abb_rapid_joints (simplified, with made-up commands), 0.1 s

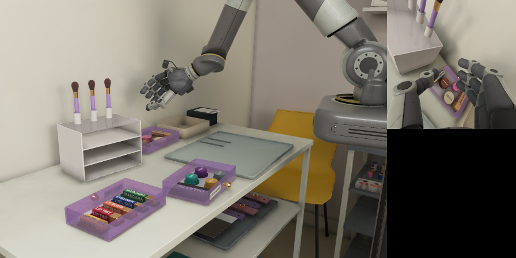R joints -8 36 -23 115 -35 -42 105, 763 -58 215, 82 15 -55, 46 -75 48, 43, tips 0 -42 176, 30 23 178, 0 24 178, -30 24 178. Torso joints 775. Base. Camera 91 1086 460, 38 -88 -26, -92 -40 1
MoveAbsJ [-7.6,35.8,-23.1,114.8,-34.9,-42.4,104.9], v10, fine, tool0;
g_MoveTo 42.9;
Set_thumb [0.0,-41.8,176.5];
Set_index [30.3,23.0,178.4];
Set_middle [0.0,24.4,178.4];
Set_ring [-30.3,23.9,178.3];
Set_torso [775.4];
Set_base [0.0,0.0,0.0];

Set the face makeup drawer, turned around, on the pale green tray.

MoveAbsJ [-8.2,36.0,-24.4,113.6,-40.3,-38.6,103.8], v80, fine, tool0;
g_MoveTo 27.1;
Set_thumb [0.0,-28.8,176.5];
Set_index [30.3,18.0,178.5];
Set_middle [0.0,18.4,178.4];
Set_ring [-30.3,17.9,178.3];
Set_base [-0.1,0.0,0.0];
